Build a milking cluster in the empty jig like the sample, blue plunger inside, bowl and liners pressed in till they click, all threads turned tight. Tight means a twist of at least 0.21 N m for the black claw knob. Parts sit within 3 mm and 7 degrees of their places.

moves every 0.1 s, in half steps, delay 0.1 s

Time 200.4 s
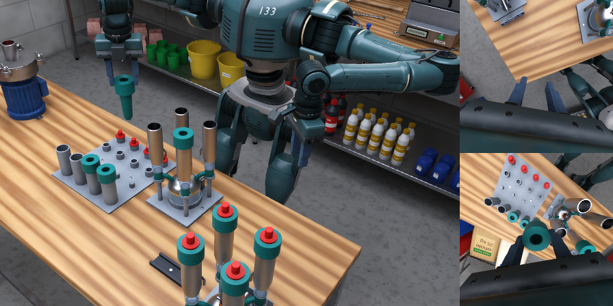C537 R441642509501600501599499514050e410597575 L547663460500600500472501596038e621610474

R597466486
R597470486
R597476486
R598480485e546470448
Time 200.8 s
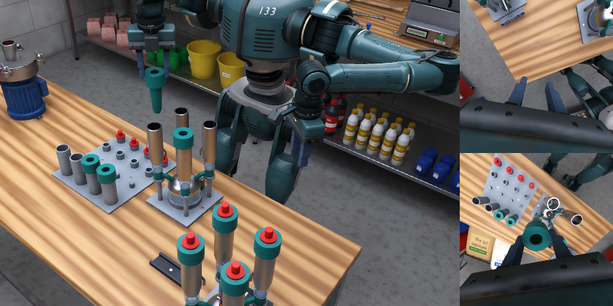C537 R460635506501600501599499514050e416592567 L547663460500600500472501596038e621610474

R601486485
R601496485
R594508486
R572520491
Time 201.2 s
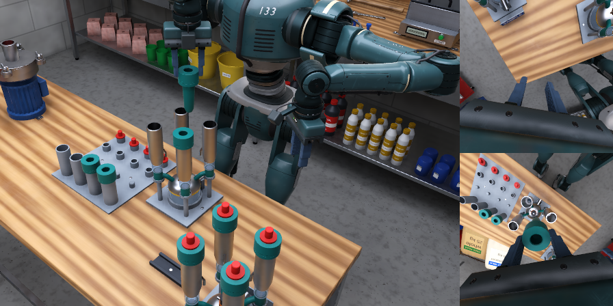C537 R482633504500600501599499514050e427587555 L547663460500600500472501596038e621610474

R546528494
R523522497
hold
hold
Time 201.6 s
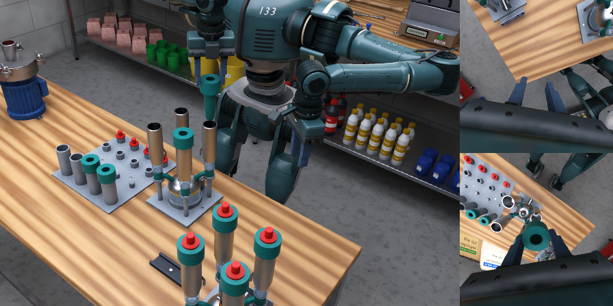C537 R493637502501600501599499514050e433588548 L547663460500600500472501596038e621610475

hold
hold
R497508500
R496516501
R498518501
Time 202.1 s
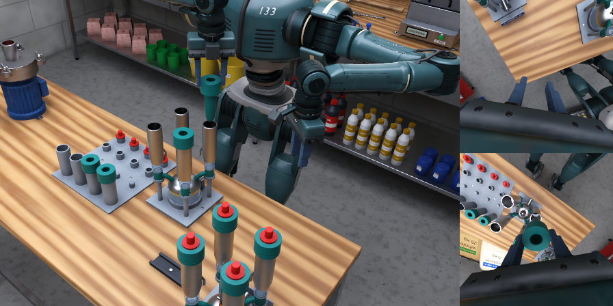C537 R493639502501600501599499514050e433589548 L547663460500600500472501596038e621610475

R500518500
R500526500
R500536500
R500554500
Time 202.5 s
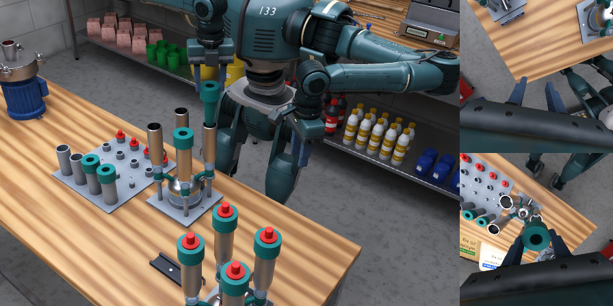C537 R493644502501600501599499514050e432591547 L547663460500600500472501596038e621610475

R500568500
R501574502
R501568502
R500552500
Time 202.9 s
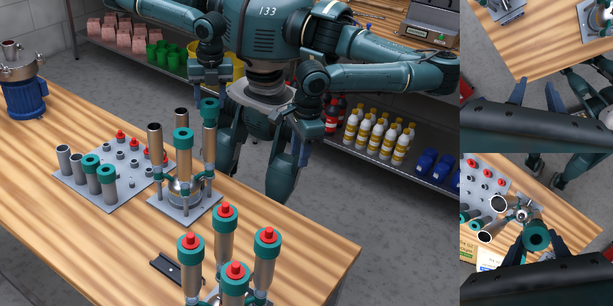C537 R493659502501600501599499514050e431599545 L547663460500600500472501596038e621610475

R500536500
R500526500
R500522500
R497528500
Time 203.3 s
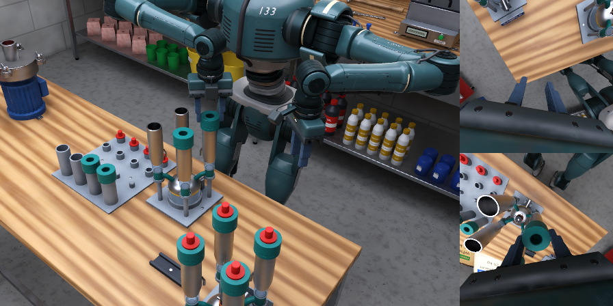C537 R493665502501600501599499514050e431601545 L547663460500600499472501596038e621610475

R499534498
R497536500
R498534501
R497524500
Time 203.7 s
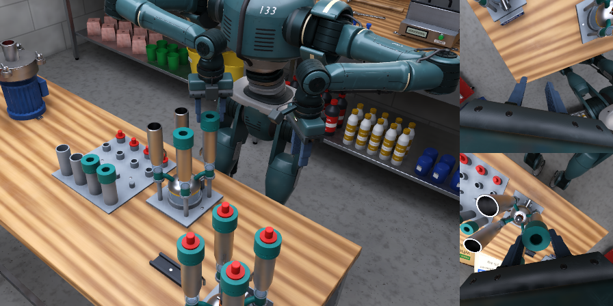C537 R493665502501600501599499514050e431601545 L547663460500600499472501596038e621610475

R497514500
R497506500
R498500501
hold
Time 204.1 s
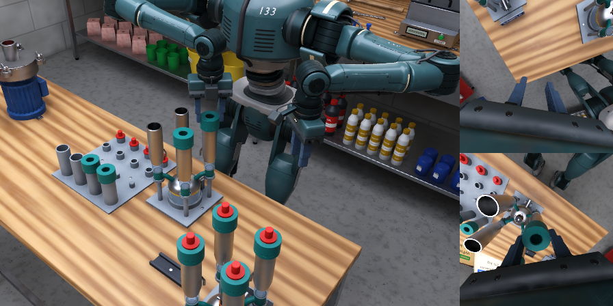C537 R493665502501600501599499514050e431601545 L547663460500600500472501596038e621610475

hold
R500500500500500500513
hold
hold
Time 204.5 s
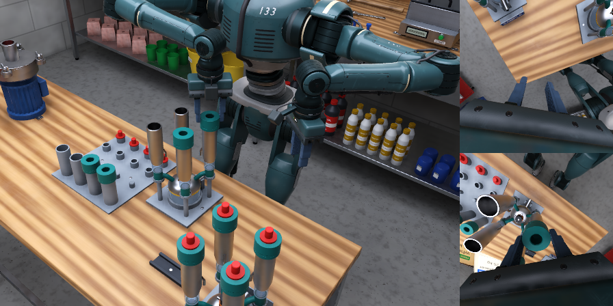C537 R493665502501600501599499514056e431601545 L547663460500600500472501596038e621610475

hold
R500496500
R500474500
R494454502
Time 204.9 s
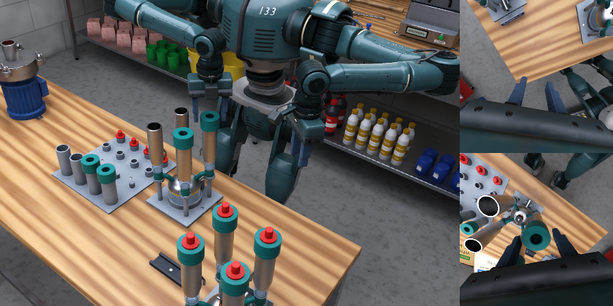C537 R493663502501600501599499514063e431600545 L547663459500600500472501596038e621610475

R472450513e480472526
R446460523e464474544
R423484529
R409506530
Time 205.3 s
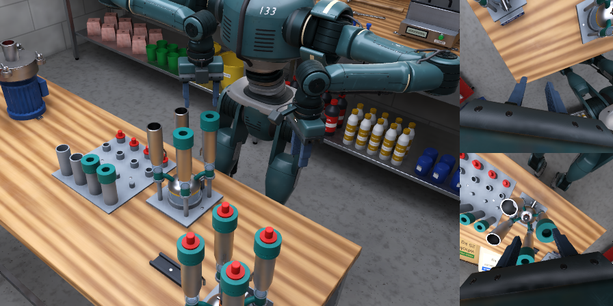C537 R485655505501600500599499514063e426596551 L547663460500600500472500596038e621610475

R403522526
R402530522
R403534516
R405538512501500502503
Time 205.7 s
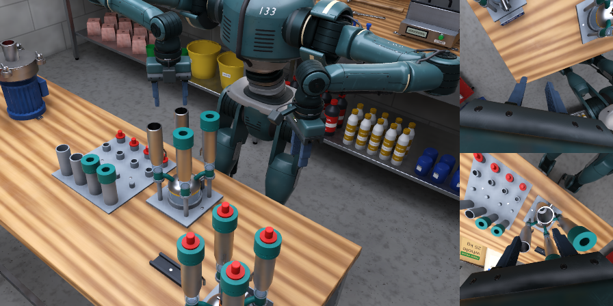C537 R463660511501600500599498514063e414600566 L547663460500600500472500596038e621610475

R405542507
R406544504500500500503
R408548500
R408550497
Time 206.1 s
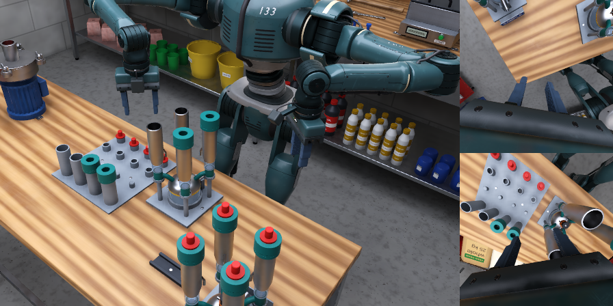C537 R440670512502600501599498514066e407608580 L547663460500600500472501596038e621610475

R410552493
R412552489e496518508
R415556486
R419562483
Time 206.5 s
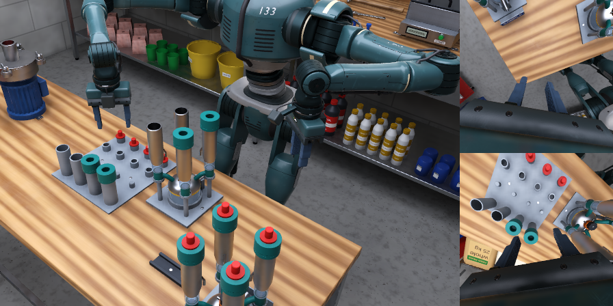C537 R423680510502600501599498514066e405612582 L547663460500600499472501596038e621610475

R425568480
R434572479
R455568485
R475556492
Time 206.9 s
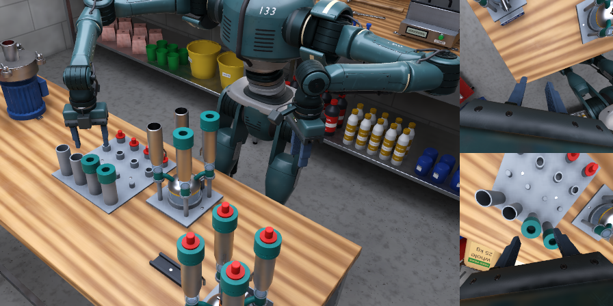C537 R407696506502600501599498514066e406619579 L547663460500600500472501596038e621610475

R492532493
hold
hold
hold
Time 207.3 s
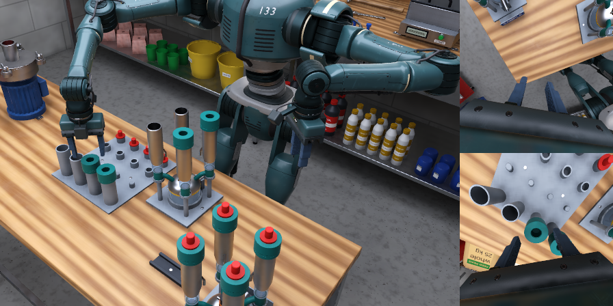C537 R405702505501600500599499514066e407623577 L547663460500600500472501596038e621610475

R500514500500502503500
R499528498
R500534500
R500530500
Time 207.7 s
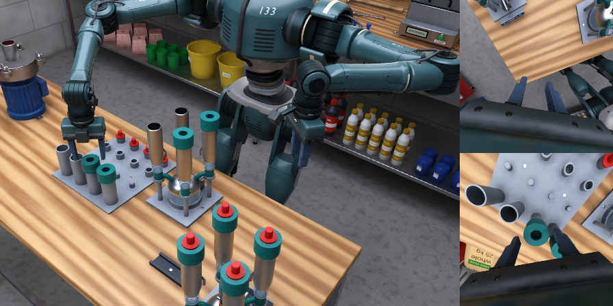C537 R405705505500600500599500513066e408625576 L547663460500600500472501596038e621610475

R500518500
R500506500
hold
R500500500500500500460
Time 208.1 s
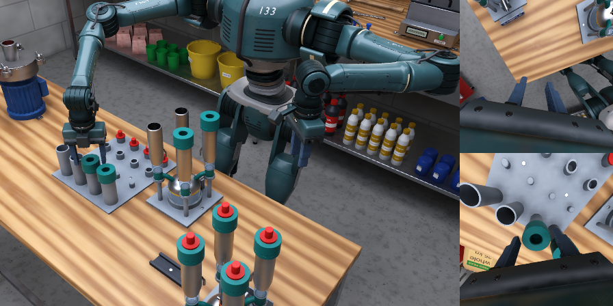C537 R405709505500600500599500513066e408627575 L547663460500600500472501596038e621610475

R500500500500500500460
R500500500500500500460
R500500500500500500460
R500500500500500500490
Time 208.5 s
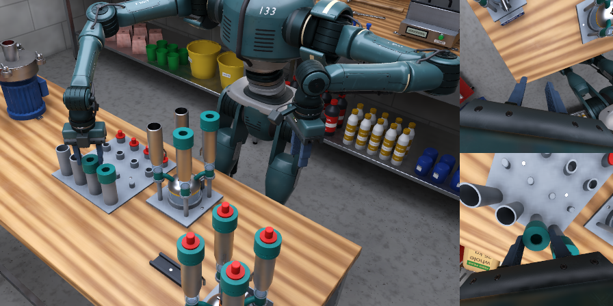C537 R405709505500600500599500513047e408627575 L547663460500600500472501596038e621610475

R500500500500500500490
R500500500500500500490
R500500500500500500490
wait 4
R500472500
R500444500
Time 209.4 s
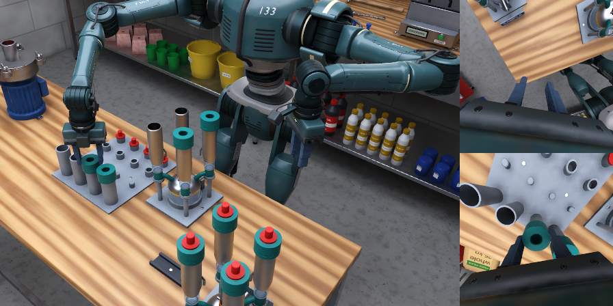C537 R405708505500600500599500513050e408626576 L547663460500600500472501596038e621610475

R500418500
R503406500
R503400500
R507402499500500500500e498448510
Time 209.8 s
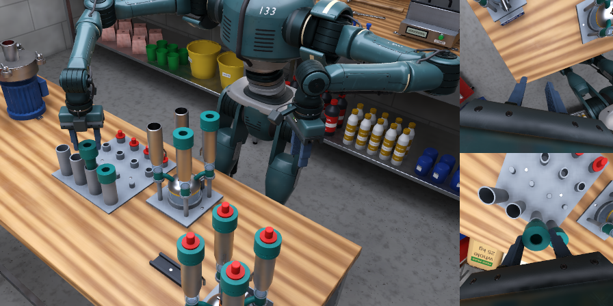C537 R406690505500600500599500513050e406617579 L547663460500600500472501596038e621610475

R522404495e500454503
R536408494e503458500
R548414492
R555418492
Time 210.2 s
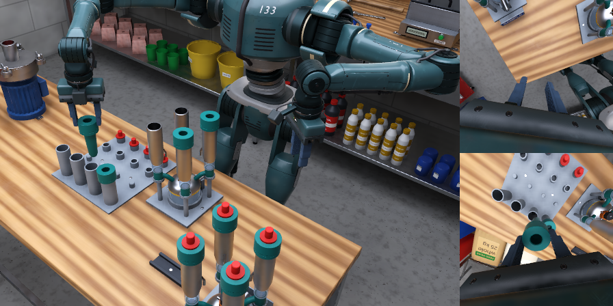C537 R410671504500600500599500513050e406609580 L547663459500600499472501596038e621610474

R560420488
R565424489
R570430488
R572434488
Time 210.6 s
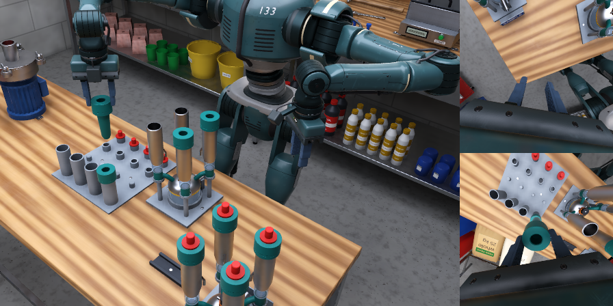C537 R425652502500600500599500513050e410599575 L547663460500600500472501596038e621610474

R577438487
R581444486
R586454485
R586468485e531470462
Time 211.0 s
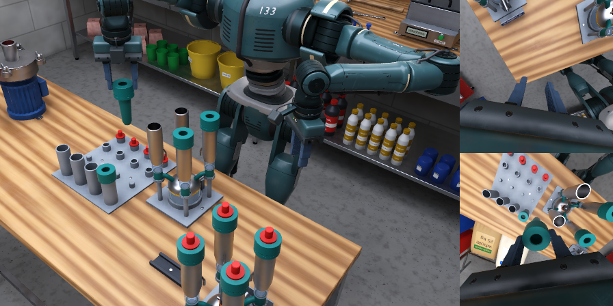C537 R442639499500600500599500513050e415593568 L547663460500600500472501596038e621610474

R571490489500500500500
R551510493
R526512494
hold
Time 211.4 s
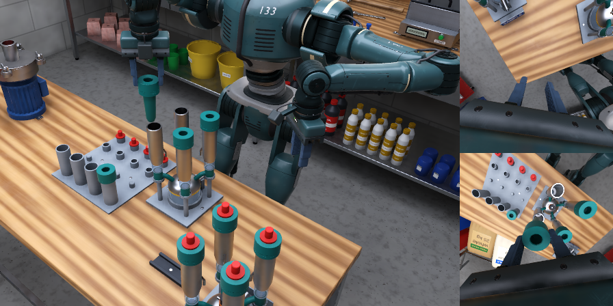C537 R456638497500600501599500513050e419590562 L547663460500600500472501596038e621610474

hold
hold
R498506501
R497514500
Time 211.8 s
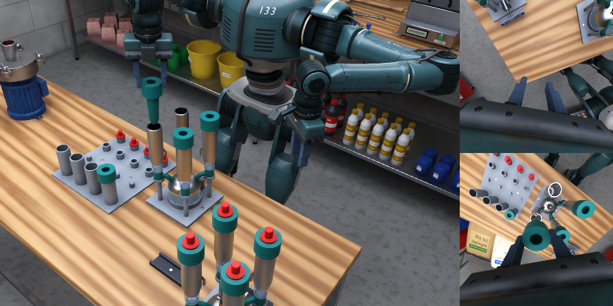C537 R456638497500600500599500513050e419590562 L547663460500600500472501596038e621610475

R497518500
R498520501
R500528500
R500538500
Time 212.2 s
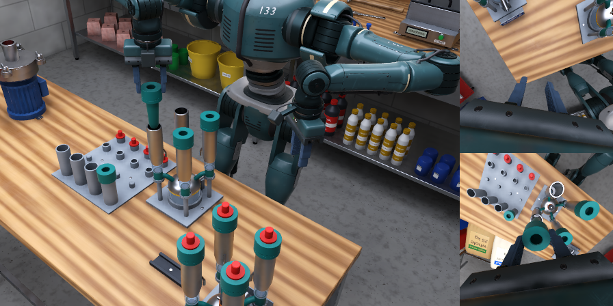C537 R456643497500600500599500513050e418593562 L547663460500600500472501596038e621610475

R500556500
R500570500
R500570500
R498562501
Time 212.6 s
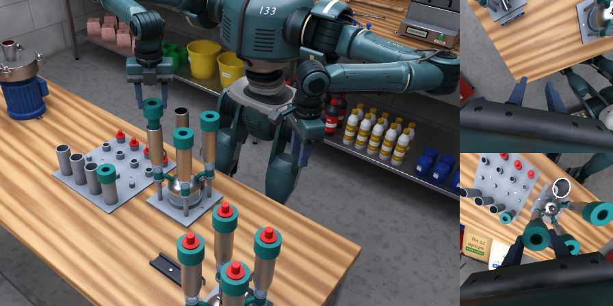C537 R456657497500600501599500513050e417600561 L547663460500600500472501596038e621610475

R500548500
R500536500
R500526500
R500520500
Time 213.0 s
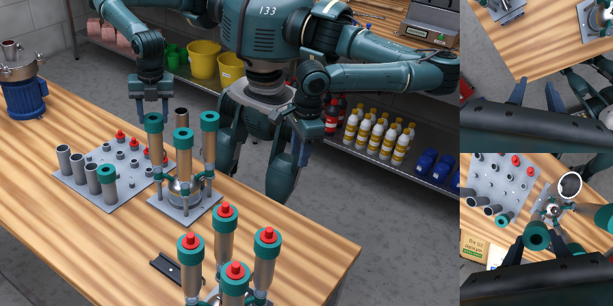C537 R456665497500600500599500513050e416603561 L547663460500600499472501596038e621610475

R500530500
R498536501
R498538501
R498534501
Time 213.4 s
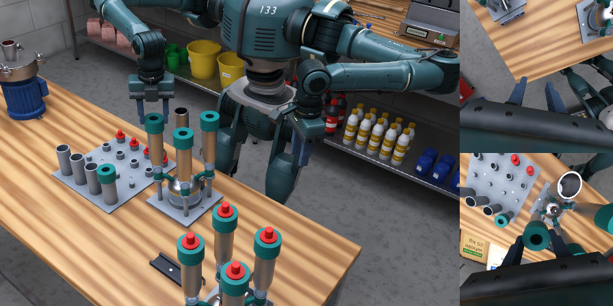C537 R456665497499600500599501513050e416604561 L548663460500600499472501596038e621610475

R498524501
R498514501
R498506501
R498502501
R498500501
